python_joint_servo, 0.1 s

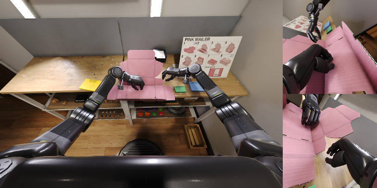R joints 47 33 -41 62 98 -53 -64, 600 -191 33, 18 30 -94, 48 80 35, 12, tips 15 33 124, 21 60 125, 4 60 125, -12 61 121, -28 63 109. L joints 40 13 -33 75 68 -72 -55, 512 15 20, 4 -19 -98, -16 97 -19, 12, tips 16 -33 124, 21 -60 126, 4 -60 125, -13 -61 121, -27 -63 109. Torso joints 307. Base. Head 0 54. Camera 78 -1 587, 56 0 -83, 0 -100 0
right.servo_j([0.823, 0.582, -0.714, 1.078, 1.717, -0.932, -1.115])
right.gripper.move(0.012)
right.move_thumb(0.015, 0.033, 0.124)
right.move_index(0.021, 0.060, 0.125)
right.move_middle(0.004, 0.060, 0.125)
right.move_ring(-0.012, 0.061, 0.121)
right.move_little(-0.028, 0.063, 0.109)
left.servo_j([0.698, 0.223, -0.571, 1.305, 1.181, -1.263, -0.961])
left.gripper.move(0.012)
left.move_thumb(0.016, -0.033, 0.124)
left.move_index(0.021, -0.060, 0.126)
left.move_middle(0.004, -0.060, 0.125)
left.move_ring(-0.013, -0.061, 0.121)
left.move_little(-0.027, -0.063, 0.109)
torso.move(0.307)
base.move(0.000, 0.000, 0.000)
head.move(-0.002, 0.944)

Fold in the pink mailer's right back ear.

right.servo_j([0.743, 0.649, -0.730, 1.286, 1.642, -0.830, -0.943])
right.move_thumb(0.015, 0.033, 0.125)
left.servo_j([0.681, 0.221, -0.573, 1.289, 1.183, -1.253, -0.979])
left.gripper.move(0.023)
left.move_thumb(0.020, -0.022, 0.126)
left.move_index(0.022, -0.061, 0.125)
